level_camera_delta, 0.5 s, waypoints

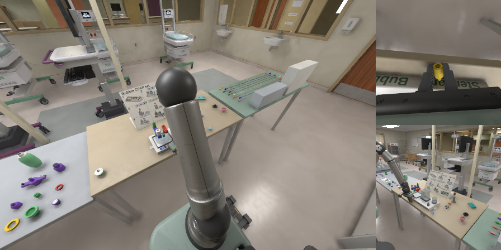R -74 691 480, -17 97 19, -72 1 -70, 17. Base. Camera 706, 0 69 72, 100 0 0

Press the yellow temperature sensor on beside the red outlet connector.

R439454458499469499483 B500500500
